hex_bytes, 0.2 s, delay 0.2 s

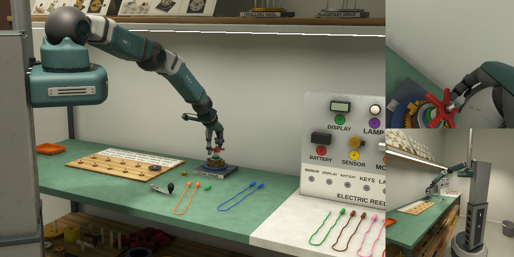R 89 541 1906, 1 100 2, 57 -2 82, 41, tips 15 8 124, 15 85 125, 6 44 74. Base. Camera 1462, 0 23 97, 100 0 0

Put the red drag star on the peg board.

7E18477F8800800800A627FC8408027FE7C0800800800800800800800
